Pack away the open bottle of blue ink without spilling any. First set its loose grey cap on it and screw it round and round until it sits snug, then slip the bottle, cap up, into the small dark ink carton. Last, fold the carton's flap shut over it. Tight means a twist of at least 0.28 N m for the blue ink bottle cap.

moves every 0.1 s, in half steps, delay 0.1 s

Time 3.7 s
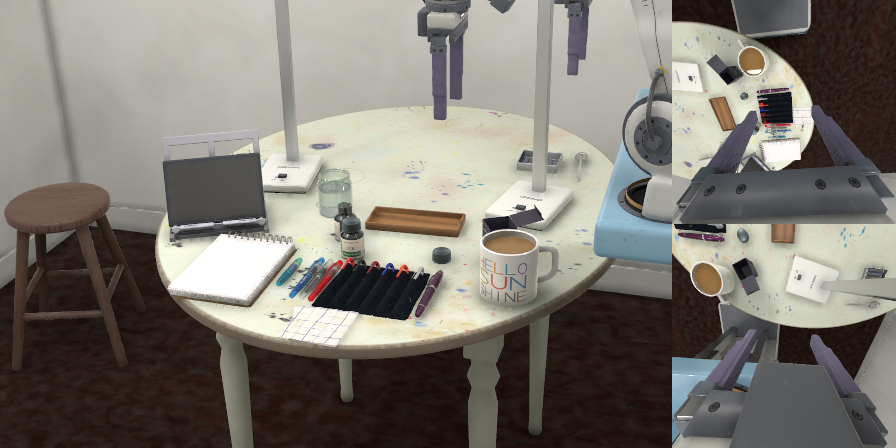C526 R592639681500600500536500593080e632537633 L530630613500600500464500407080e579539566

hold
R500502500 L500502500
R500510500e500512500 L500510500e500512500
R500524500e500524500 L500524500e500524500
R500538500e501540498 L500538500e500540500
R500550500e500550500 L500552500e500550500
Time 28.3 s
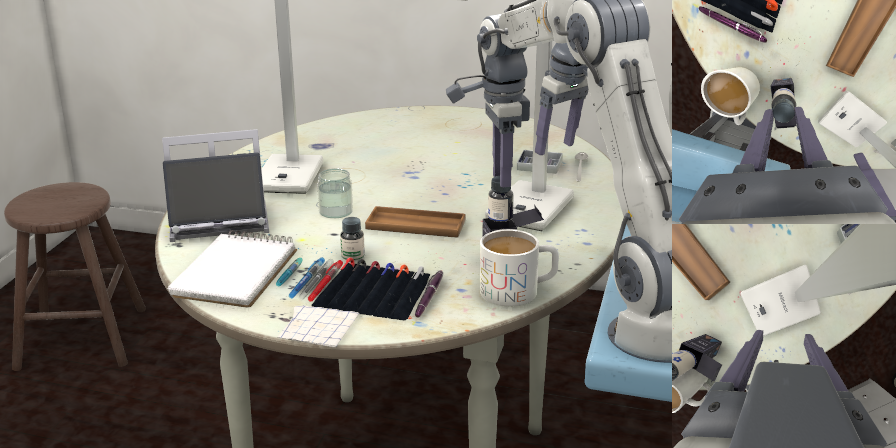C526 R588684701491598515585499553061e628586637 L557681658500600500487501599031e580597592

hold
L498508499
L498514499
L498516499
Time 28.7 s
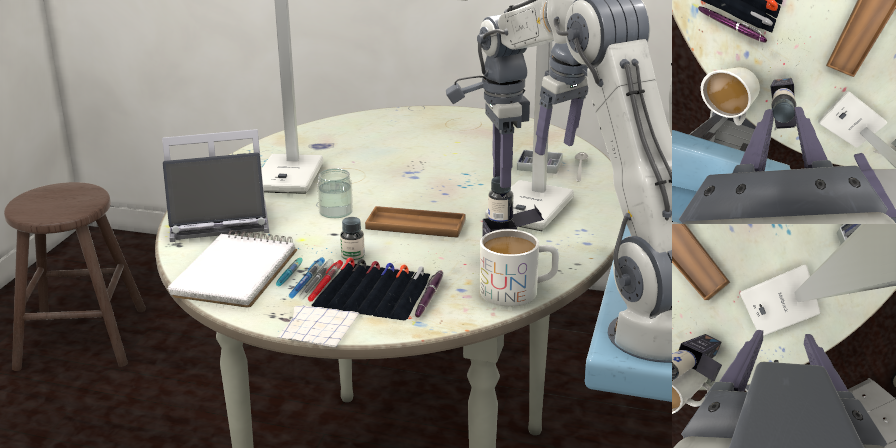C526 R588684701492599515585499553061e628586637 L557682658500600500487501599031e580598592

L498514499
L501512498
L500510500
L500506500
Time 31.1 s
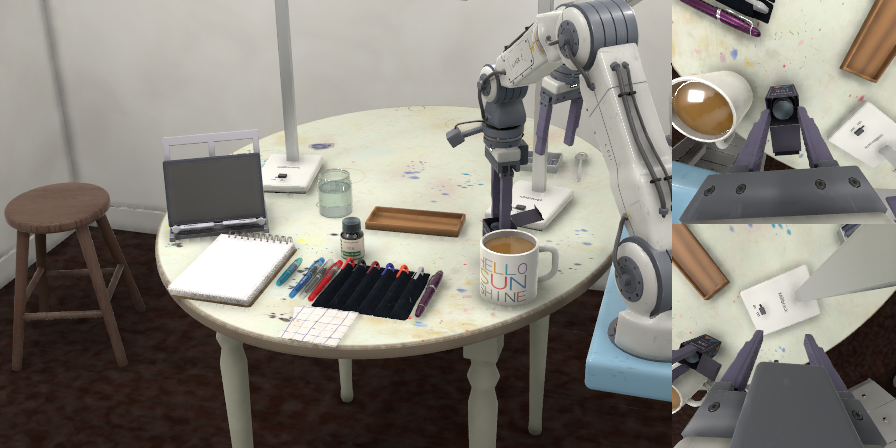C526 R588684701492599515585499553061e628586637 L557700658500600500487500599010e579601597

L547458506
L567456509
L583464510
L590478512
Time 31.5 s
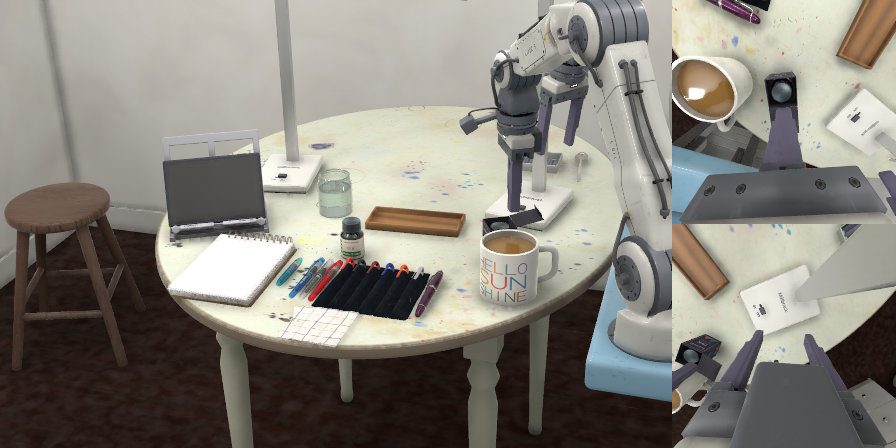C526 R588684701492599515585499553061e628586637 L566693659500600500487500599000e583599594

L586498510
L575516509
L550538506
L523558502
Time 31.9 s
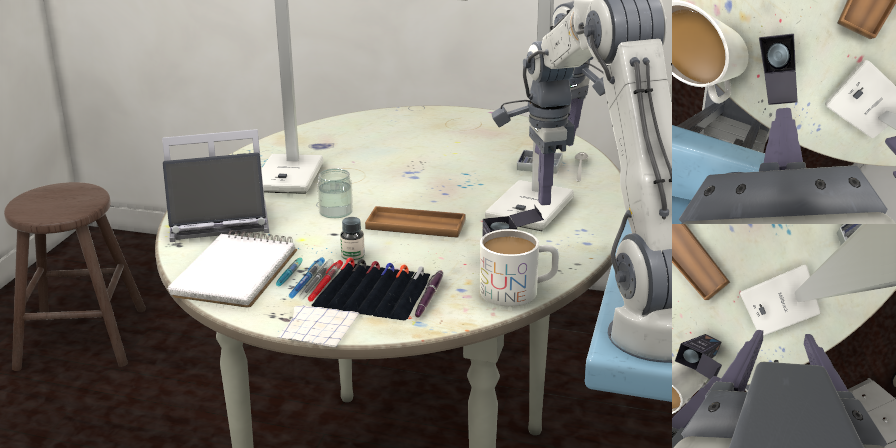C526 R588684701492599515585499553061e628586637 L578694661499600500487500599000e588598595

L504562501
L496556499
L488530499
L485506497
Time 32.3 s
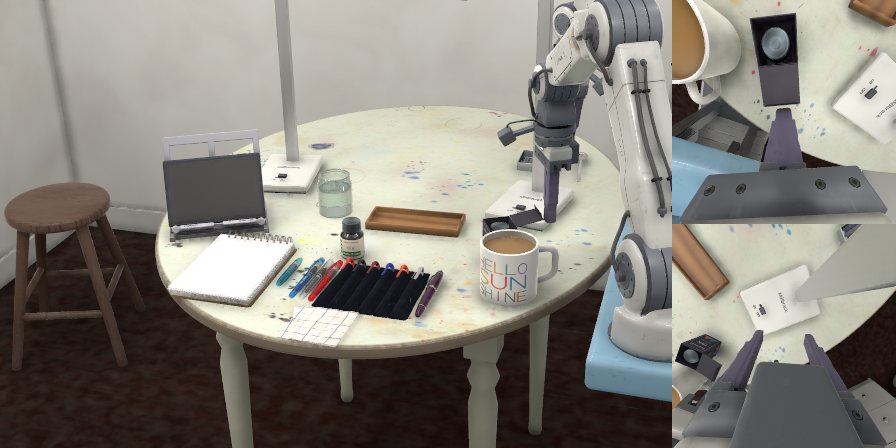C526 R588684701492599515585499553061e628586637 L579703661500600500487500599000e588601599

L484484498
L487472498
L487466498
L487466498
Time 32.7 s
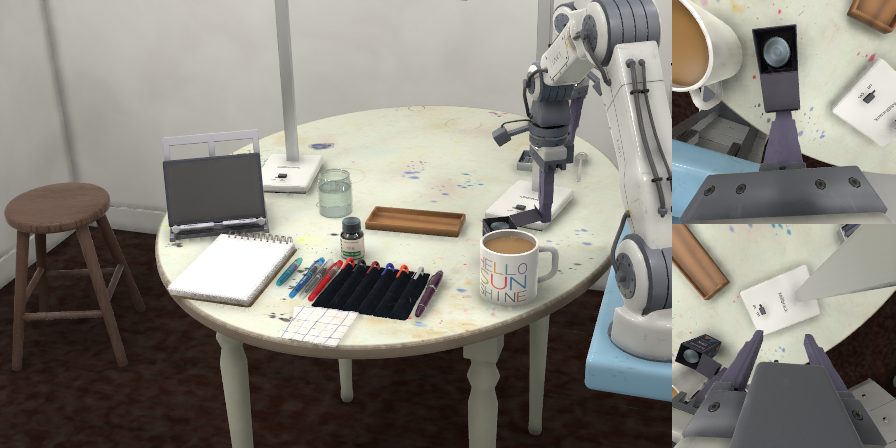C526 R588684701491599515585499553061e628586637 L576700660500600500487500599000e587600597

L485466497
L482468497
L481470496
L478472497
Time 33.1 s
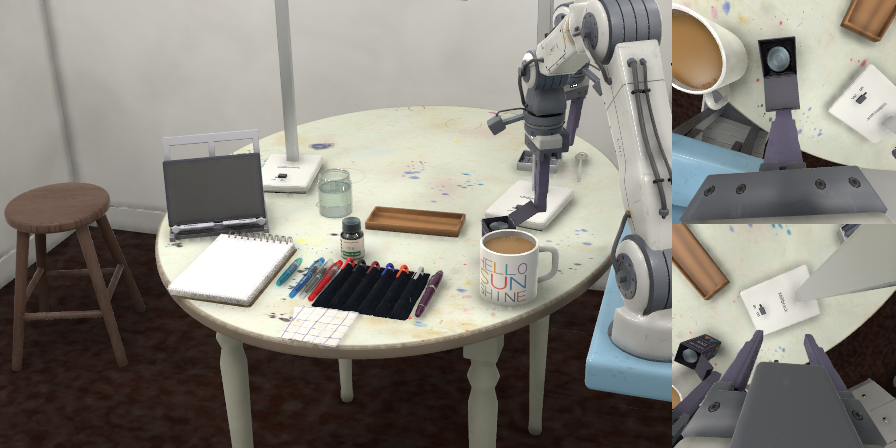C526 R588684701492599515585499553061e628586637 L573694660500600500487500599000e586599595

L477474498
L473476496
L471480496
L469484495
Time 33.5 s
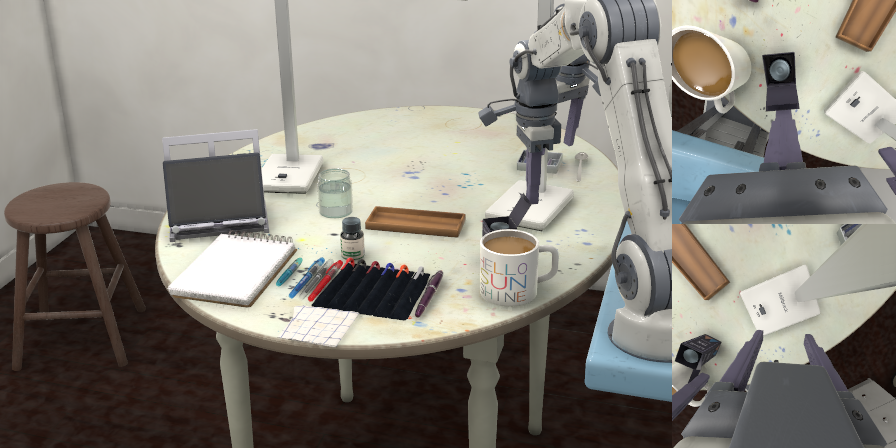C526 R588684701491599515585499553061e628586637 L570691659500600500487500599000e585598594

L469490495
L466494496
L466500496
L466506496
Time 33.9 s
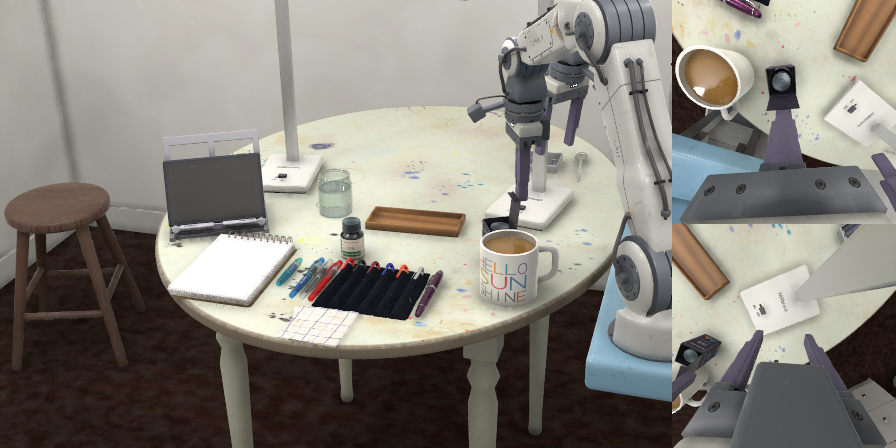C526 R588684701491599515585499553061e628586637 L564690659500600500487500599000e583598593

L467512494
L469518495
L466526496
L469534495
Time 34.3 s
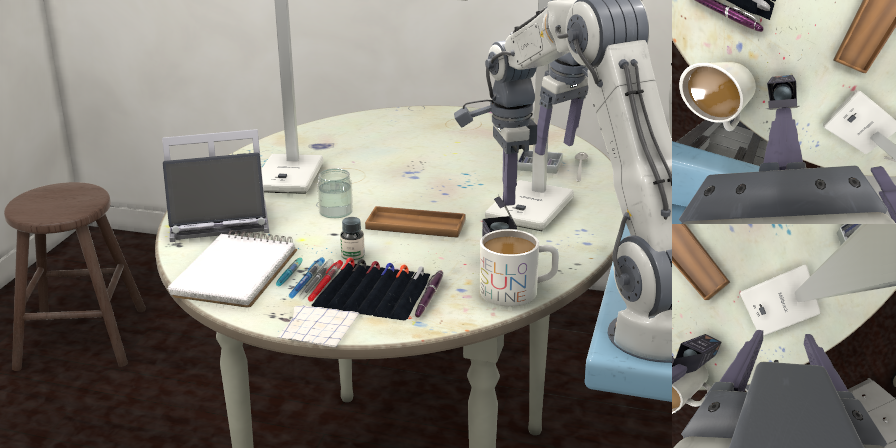C526 R588684701491599515585499553061e628586637 L559692658500600500487500599000e580599594

L473538496
L482538497
L490532497
L496528499
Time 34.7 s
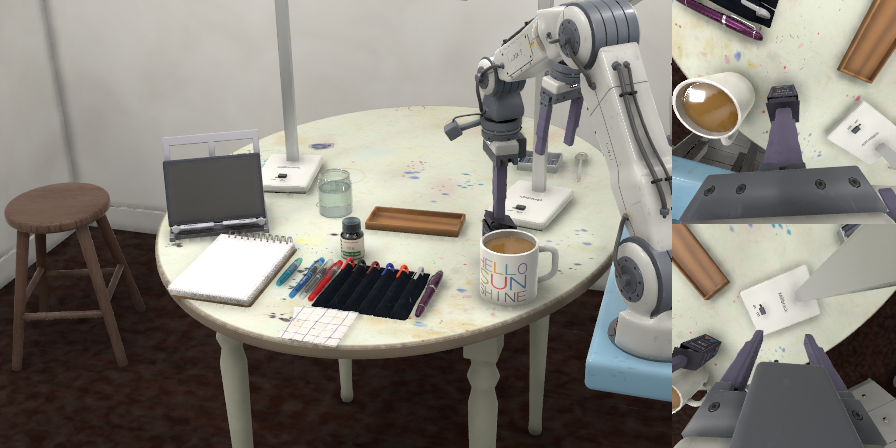C526 R588684701491599515585499553061e628586637 L556698658500600500487500599000e578601596

hold
hold
L500504500
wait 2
L500486500
L500464497
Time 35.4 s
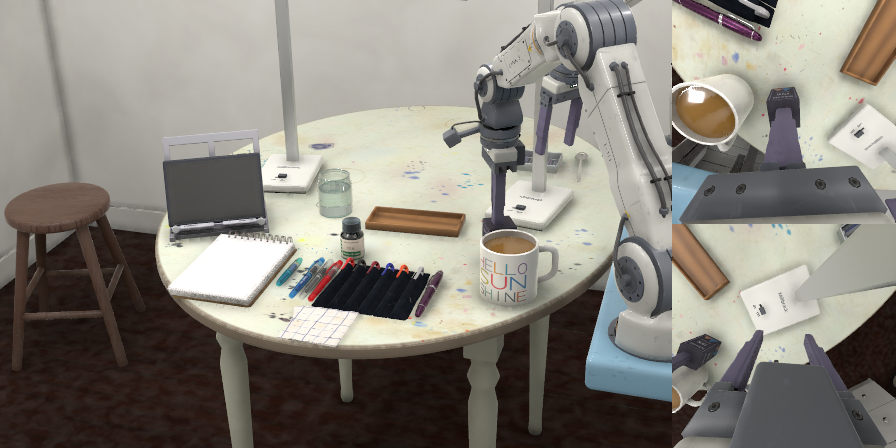C526 R588684701491599515585499553061e628586637 L556700657500600500487500599000e578601597

L503432490
L508412479500500500540
L510414475500500500540
L510430475500500500540
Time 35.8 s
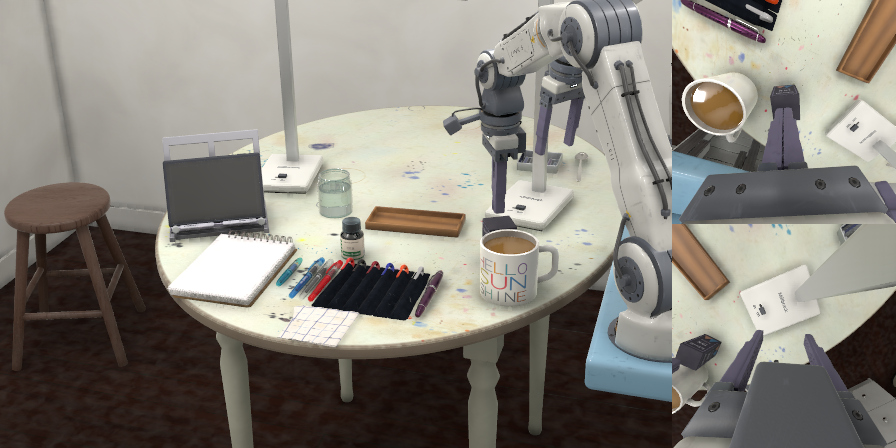C526 R588684701492599515585499553061e628586637 L556690656500600500487500599030e580597591

L507458483498500499540
hold
L501492496
hold
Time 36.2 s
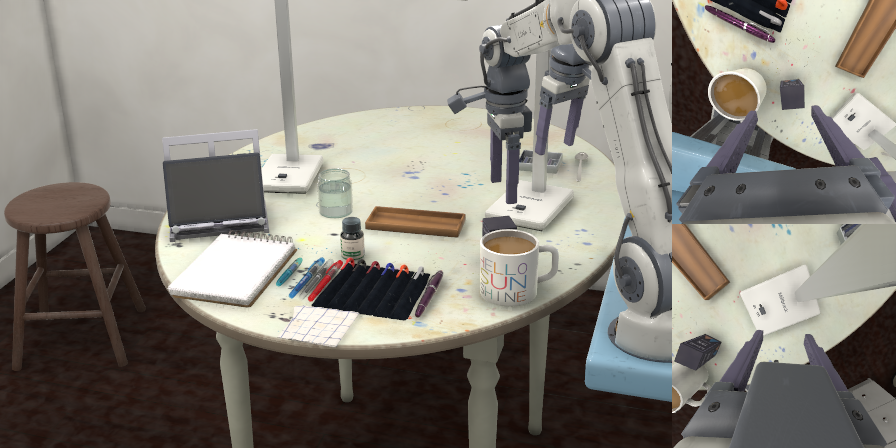C526 R588684701492599515585499553061e628586637 L557683653500600500487500599080e581595588

hold
L500500500
hold
hold
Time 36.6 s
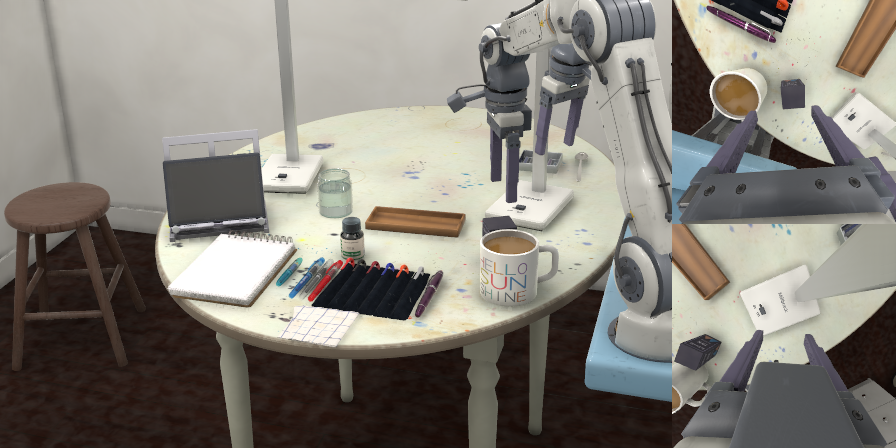C526 R588684701492599515585499553061e628586637 L557683653500600500487500599080e581595588

hold
hold
hold
hold
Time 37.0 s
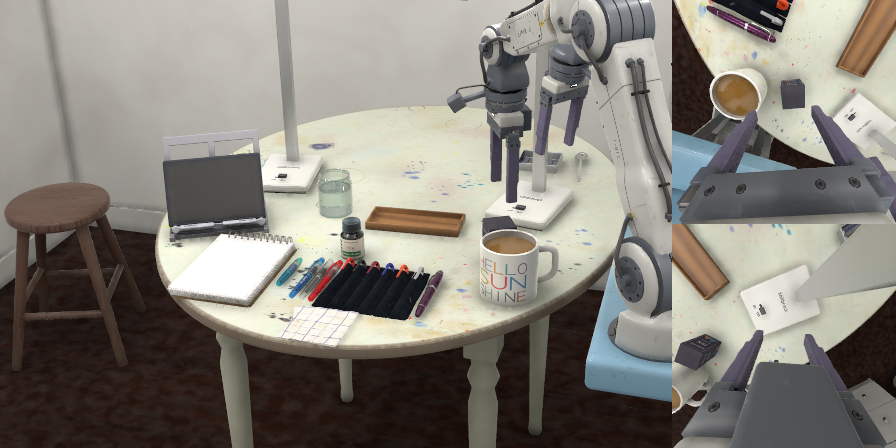C526 R588684701492599515585499553061e628586637 L557683653500600500487500599080e581595588

hold
hold
hold
hold
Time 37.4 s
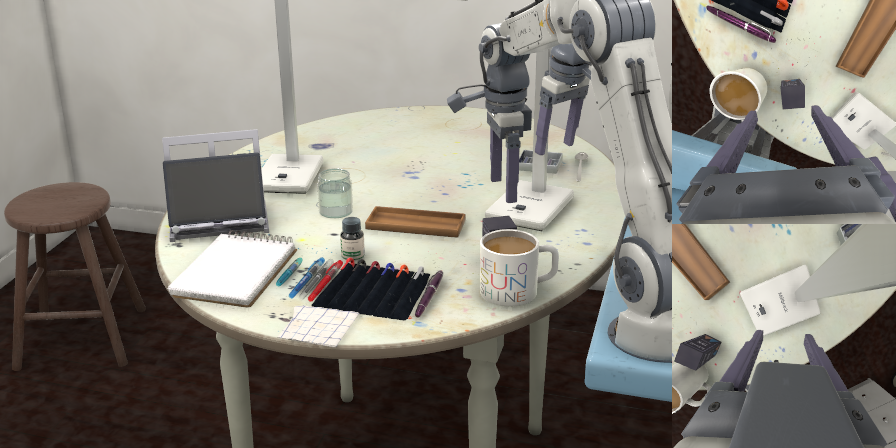C526 R588684701492599515585499553061e628586637 L557683653500600500487500599080e581595588

done
